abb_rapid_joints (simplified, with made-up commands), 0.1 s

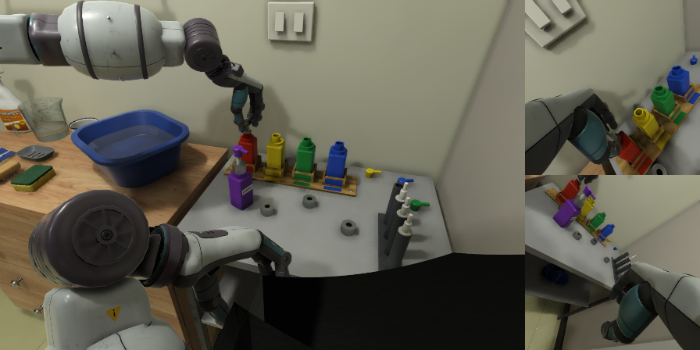R joints 16 -5 -52 138 -67 -115 19, 378 -19 911, 0 -39 -92, 95 -29 12, 50, tips 22 23 154, 30 93 155, 6 93 154. L joints 104 51 -90 97 57 -55 45, 830 236 960, 2 1 -100, -98 18 -2, 25, tips 21 -35 153, 30 -80 154, 6 -80 154. Torso joints 478. Base. Camera 163 -145 1306, 74 37 -57, 44 -90 -2
T_ROB_R: MoveAbsJ [16.4,-4.7,-52.0,138.4,-67.4,-115.1,18.9], v10, fine, tool0;
T_ROB_R: g_MoveTo 49.7;
T_ROB_R: Set_thumb [21.5,23.1,153.6];
T_ROB_R: Set_index [29.7,93.0,154.6];
T_ROB_R: Set_middle [5.9,93.3,154.2];
T_ROB_L: MoveAbsJ [104.1,51.5,-89.7,96.7,57.2,-54.7,44.9], v10, fine, tool0;
T_ROB_L: g_MoveTo 24.6;
T_ROB_L: Set_thumb [21.4,-35.3,152.8];
T_ROB_L: Set_index [29.7,-80.3,154.3];
T_ROB_L: Set_middle [5.6,-80.4,154.1];
Set_torso [477.8];
Set_base [0.0,0.0,0.0];

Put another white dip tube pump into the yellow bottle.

T_ROB_R: MoveAbsJ [16.4,-4.6,-52.0,138.4,-67.4,-115.0,18.9], v10, fine, tool0;
T_ROB_R: g_MoveTo 49.9;
T_ROB_R: Set_thumb [21.6,23.1,153.7];
T_ROB_R: Set_index [29.7,92.5,154.7];
T_ROB_R: Set_middle [5.9,93.5,154.3];
T_ROB_L: MoveAbsJ [106.0,51.2,-88.4,97.8,59.4,-57.4,43.7], v150, fine, tool0;
T_ROB_L: g_MoveTo 24.3;
T_ROB_L: Set_thumb [21.3,-35.5,152.8];
T_ROB_L: Set_index [29.8,-80.5,154.3];
T_ROB_L: Set_middle [5.5,-80.3,154.2];
